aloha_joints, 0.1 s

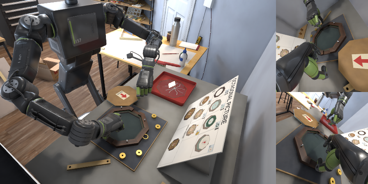R joints 61 37 -61 58 117 -82 -89, 526 -191 58, -4 25 -97, -14 96 26, 26, tips 16 18 106, 16 76 107, 7 44 74, -10 40 66, -21 39 59. L joints 59 34 -65 103 67 -64 -1, 476 42 86, 0 0 -100, -48 88 0, 26, tips 17 -19 106, 16 -76 108, 6 -44 74, -10 -40 66, -22 -39 60. Torso joints 462. Base. Camera 879 -453 632, -50 59 -64, 74 67 4
[1.022, 0.597, -1.130, 1.789, 1.164, -1.118, -0.020, 0.27, 0.017, -0.019, 0.106, 0.016, -0.076, 0.108, 0.006, -0.044, 0.074, -0.010, -0.040, 0.066, -0.022, -0.039, 0.060, 1.059, 0.654, -1.063, 1.016, 2.046, -1.429, -1.546, 0.27, 0.016, 0.018, 0.106, 0.016, 0.076, 0.107, 0.007, 0.044, 0.074, -0.010, 0.040, 0.066, -0.021, 0.039, 0.059, 0.462, 0.000, 0.000, 0.000]

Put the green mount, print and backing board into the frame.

[1.003, 0.631, -1.121, 1.826, 1.190, -1.098, -0.058, 0.27, 0.016, -0.019, 0.106, 0.016, -0.076, 0.108, 0.006, -0.044, 0.074, -0.010, -0.040, 0.066, -0.021, -0.039, 0.059, 1.030, 0.687, -1.059, 1.124, 2.041, -1.379, -1.486, 0.28, 0.016, 0.019, 0.106, 0.016, 0.076, 0.107, 0.007, 0.044, 0.074, -0.010, 0.040, 0.066, -0.021, 0.040, 0.059, 0.462, 0.000, 0.000, 0.000]
